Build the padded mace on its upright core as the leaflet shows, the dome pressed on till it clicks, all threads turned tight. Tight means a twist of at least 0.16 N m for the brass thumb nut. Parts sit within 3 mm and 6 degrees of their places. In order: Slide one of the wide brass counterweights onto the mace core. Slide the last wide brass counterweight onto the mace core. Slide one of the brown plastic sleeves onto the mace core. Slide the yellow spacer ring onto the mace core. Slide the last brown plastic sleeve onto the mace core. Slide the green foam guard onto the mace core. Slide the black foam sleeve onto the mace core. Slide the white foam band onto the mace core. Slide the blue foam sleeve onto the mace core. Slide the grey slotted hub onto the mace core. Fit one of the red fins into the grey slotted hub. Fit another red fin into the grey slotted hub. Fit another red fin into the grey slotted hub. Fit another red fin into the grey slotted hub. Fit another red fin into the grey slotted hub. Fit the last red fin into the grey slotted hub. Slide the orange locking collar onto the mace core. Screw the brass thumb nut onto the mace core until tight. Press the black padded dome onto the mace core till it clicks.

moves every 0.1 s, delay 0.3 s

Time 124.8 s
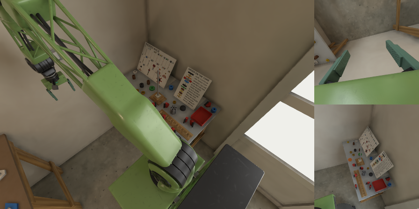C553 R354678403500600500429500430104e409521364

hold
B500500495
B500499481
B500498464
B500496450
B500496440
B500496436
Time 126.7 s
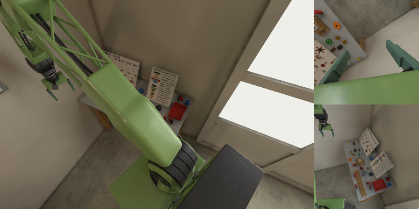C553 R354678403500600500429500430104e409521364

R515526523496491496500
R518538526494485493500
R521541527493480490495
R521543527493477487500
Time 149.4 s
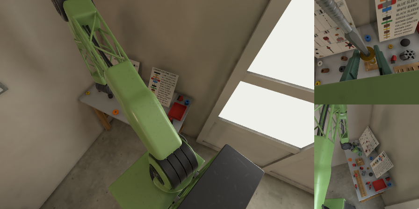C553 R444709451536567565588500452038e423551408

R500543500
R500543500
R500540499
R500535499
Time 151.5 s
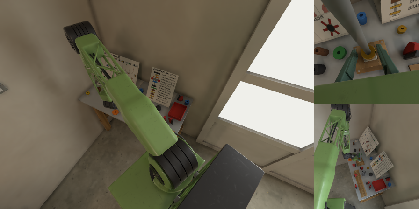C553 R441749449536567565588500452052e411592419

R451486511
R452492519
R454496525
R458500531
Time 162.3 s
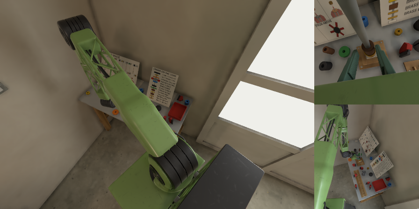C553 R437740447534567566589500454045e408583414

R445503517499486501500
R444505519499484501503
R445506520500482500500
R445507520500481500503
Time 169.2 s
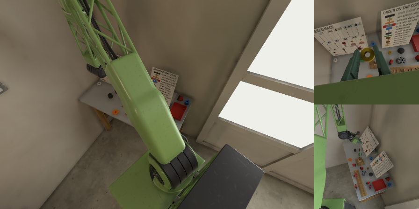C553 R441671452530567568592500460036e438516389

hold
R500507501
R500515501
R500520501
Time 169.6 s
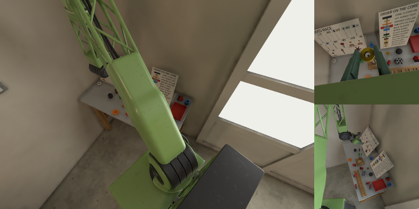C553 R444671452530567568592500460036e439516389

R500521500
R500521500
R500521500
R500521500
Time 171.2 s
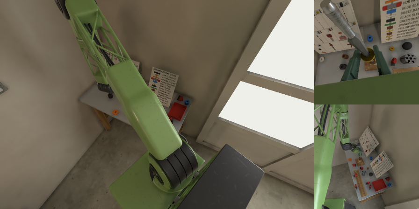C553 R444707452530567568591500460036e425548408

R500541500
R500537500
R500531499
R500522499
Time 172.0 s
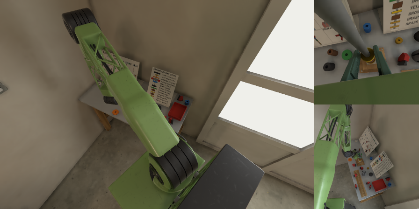C553 R444737452530567568592500460036e417580419

R500500500499500500513
hold
hold
hold
R500500500
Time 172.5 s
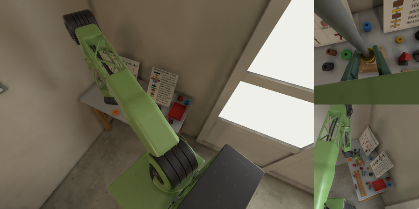C553 R444737452530567568592500460036e417580419

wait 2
R494494493
R487488487
R479488488
R475493495
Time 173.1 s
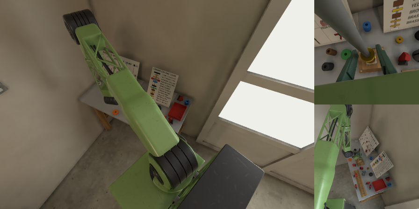C553 R443737451530567568591500460049e416579418

R471498506
R469502517
R469507529
R472510537
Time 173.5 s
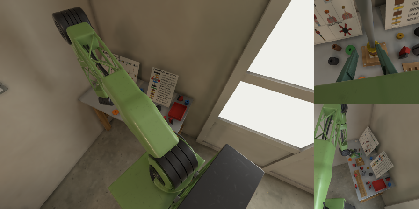C553 R434733448530567568592500460049e409575411

R475511542
R476513543
R477514543
R478515542
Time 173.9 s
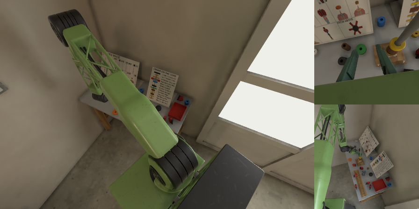C553 R421736462531567568591499459049e408579412

R479516539
R481517534
R486516523
R491513513
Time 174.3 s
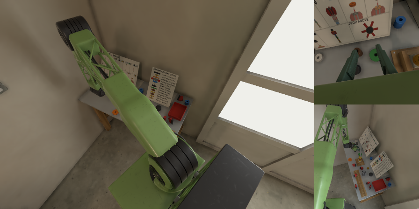C553 R411743480531567567591499459049e409589417

R496507506
R499502502
hold
hold
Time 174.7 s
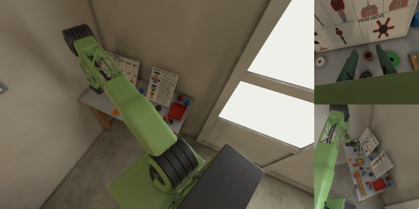C553 R405749489530567567591499459049e409596418

R500509500
R500519500
R500527500
R500528499500500500489
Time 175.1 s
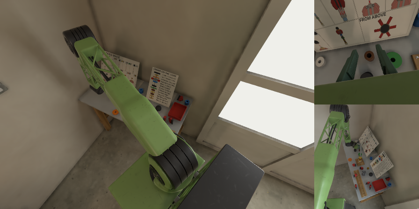C553 R405749490530567568592500460049e408598419

R500522499
R500516500
R500507501
R500503500
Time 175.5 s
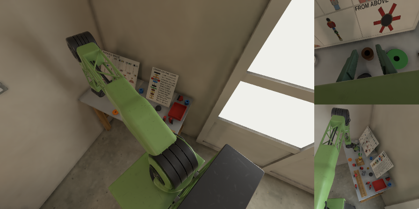C553 R405761489530567568591499460040e407608420

hold
R500500499500500500485
hold
hold
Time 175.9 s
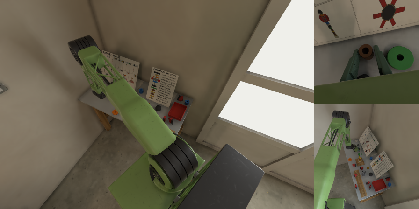C553 R405764489530567568591500460038e407610421

hold
hold
hold
hold
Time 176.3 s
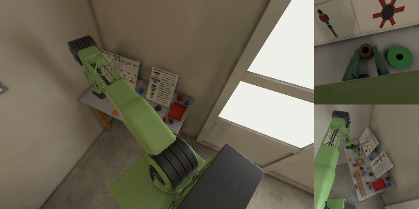C553 R405764489530567568591500460032e407610420

hold
R501487499
R503472497
R507459494
R511454490
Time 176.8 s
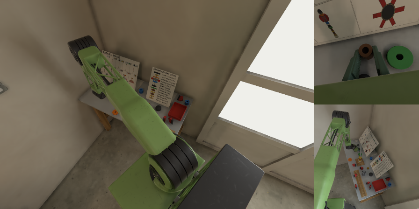C553 R405763489530567568591500460032e407610420

R513452487
R514451486
R515452486
R516452486
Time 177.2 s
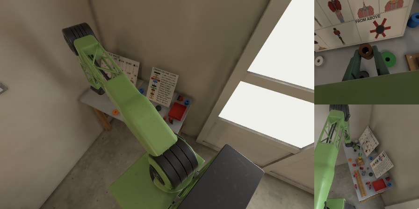C553 R409745486530567568592500460032e409594418

R516452485
R516452485
R516452486
R516452486
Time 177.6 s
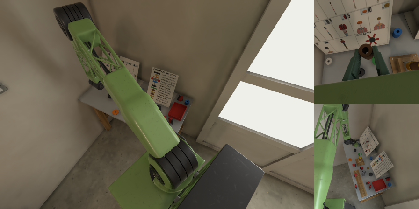C553 R415723479530567568592500460032e414572414

R516453485
R517453484
R518454483
R519456481
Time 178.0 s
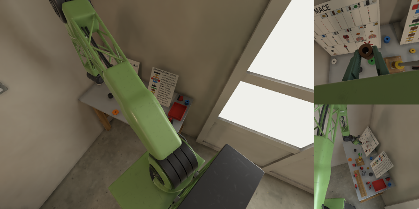C553 R422702473530567568592500460032e421550407

R521458479
R523461476
R525467474
R524475474
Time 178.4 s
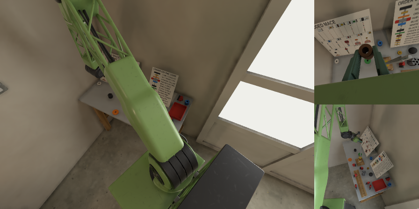C553 R432680463530567568592500460032e433526395

R519486480
R512495487
R506500494
hold
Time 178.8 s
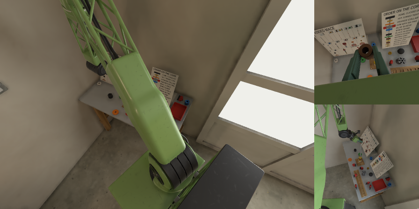C553 R441668452530567568592500460032e440514387

hold
hold
R500509500
R500517499
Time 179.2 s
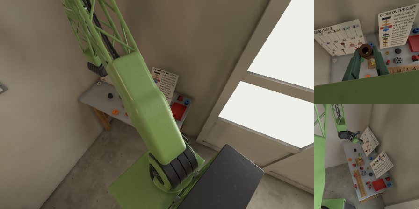C553 R443668451530567568591500460032e440513386

R499521500
R499521500
R500522500
R500523500
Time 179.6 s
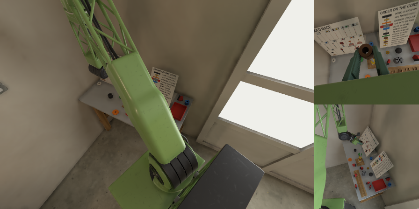C553 R443674450530567568591500459032e438518390

R500523500
R500522500
R500522500
R500522500
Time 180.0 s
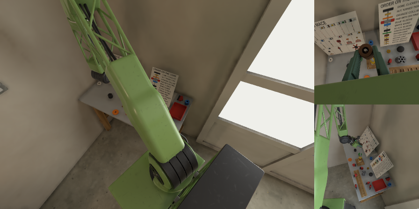C553 R443683451530567568591500460032e434525394

R500522499
R500522500
R500523500
R500524500
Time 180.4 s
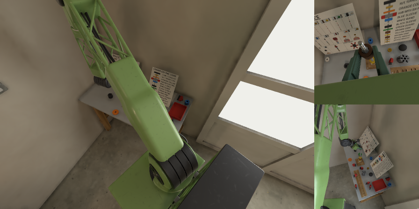C553 R443694451530567568591500460032e429536401

R500530500
R500536500
R500541500
R500543500
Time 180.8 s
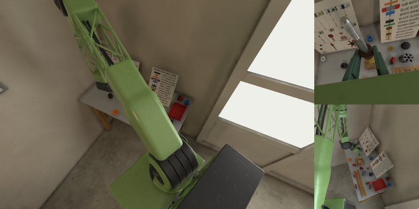C553 R443704451530567568591500460032e426544405

R500540500
R500534500
R500525499
R500516499
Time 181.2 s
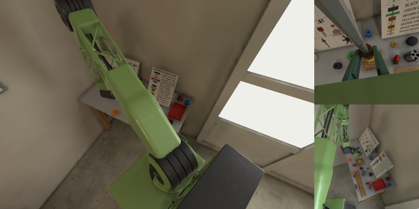C553 R443722451530567568591499459032e420561413

R500507500
R500502500
hold
hold
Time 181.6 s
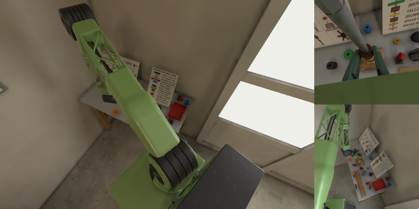C553 R443731451530567568591500460032e417574417

R500501500500500500513
hold
hold
hold
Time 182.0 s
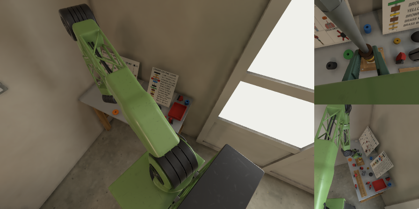C553 R443732451530567568591500460032e417574417

hold
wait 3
R494493492
R488487485
R481488485501501500500
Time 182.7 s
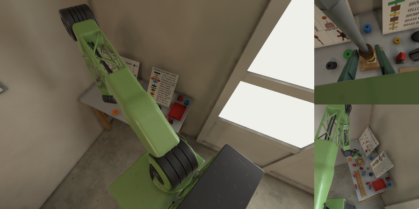C553 R443732451530567568591500460045e417574417

R476495493501502500503
R472503504
R471510515500502500515
R473519527500503499500
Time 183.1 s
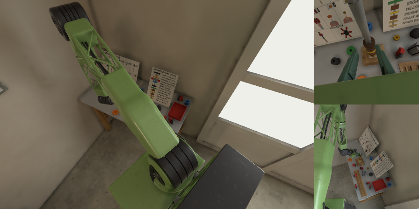C553 R435728445531566568591500458045e410570409

R476525535500503500517
R482528539500503500500
R488528541500502500507
R493530538499502501500
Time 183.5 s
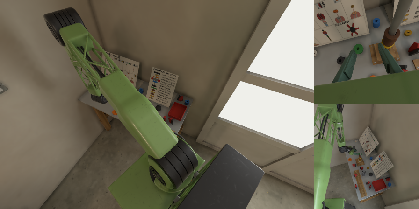C553 R425734454534566567589499455063e406575408

R498530533
R500525523
R502519512
R501509505
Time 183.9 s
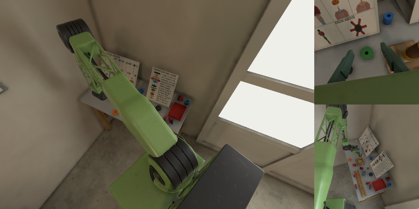C553 R419748473536567565587499452075e409592417

R500503501
R500500500
hold
R500501500
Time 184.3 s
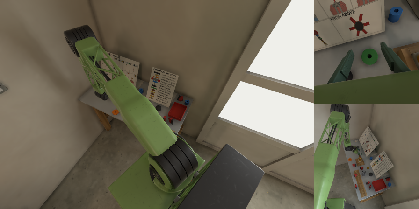C553 R420753476536567565588500452075e410597419

R500508500
R500516500
R500522500
R501524500500500500489
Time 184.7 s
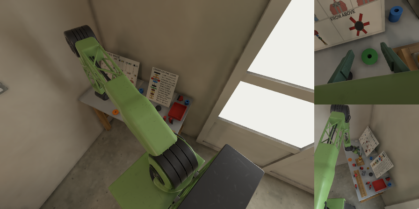C553 R420755476536567565588500452075e409598420

R500519500
R500513500
R500506500
hold
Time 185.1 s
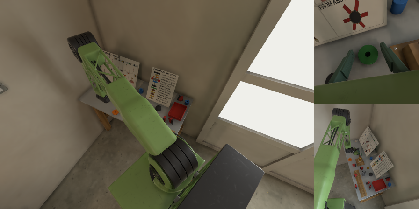C553 R420764476536567565588500452063e408607421

hold
R500500500500500500474
hold
hold
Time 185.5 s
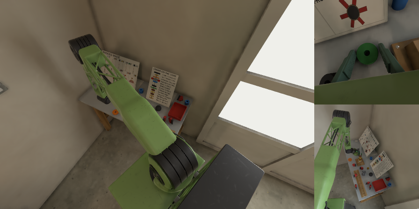C553 R420766476536567565588500452064e408609421

hold
hold
hold
hold
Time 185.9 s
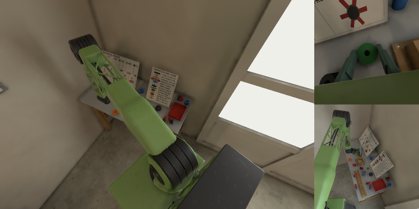C553 R420766476536567565588500452051e408609421

hold
hold
R500484499
R501466499500500500496
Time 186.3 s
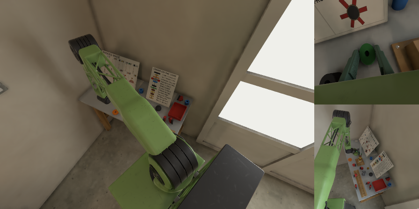C553 R420766476536567565588500452041e408609421

R502452498
R504448497
R506446496
R508445496
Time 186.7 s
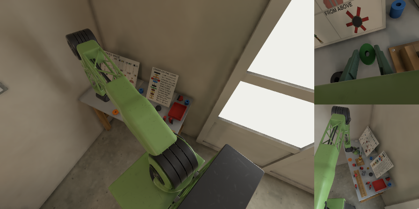C553 R420756476535567565588500452041e409602420

R508445496
R508445496
R508445497
R507446499
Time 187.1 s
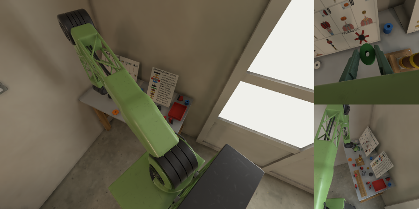C553 R423732474535567565588500452041e413578416

R506446498
R506446495
R509447490
R513449486
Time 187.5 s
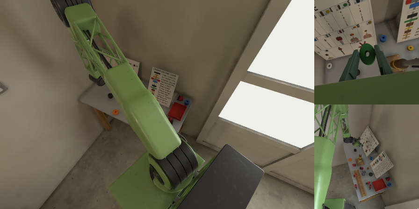C553 R427704472535567565588500452041e423550407

R517453480
R520458474
R523466469
R525475468
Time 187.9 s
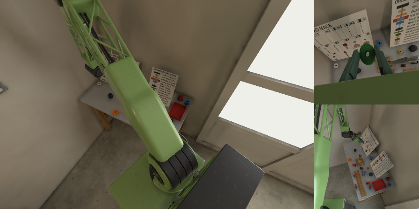C553 R431684467535567565588500452041e429534399

R521488475
R514498483
R506501492
hold
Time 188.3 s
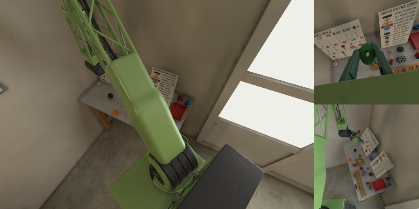C553 R441670454535567565588500452041e437518389

hold
hold
hold
hold
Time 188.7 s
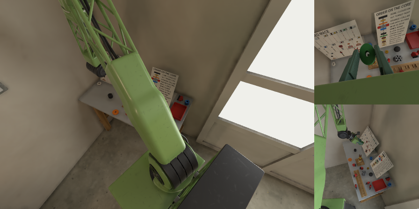C553 R444670451536567565588500452041e438516388

R500508501
R501517501
R500521501
R500521499
R499521499
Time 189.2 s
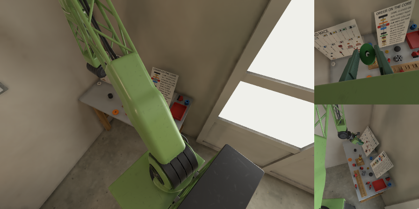C553 R444674451536567565588500452041e437519390

R499522499
R500522500
R500526500
R500532501
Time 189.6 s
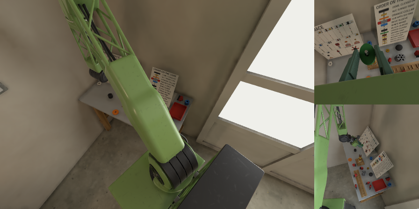C553 R444682451536567565588500452042e433525394

R501535501
R502535501
R501532502
R500522500
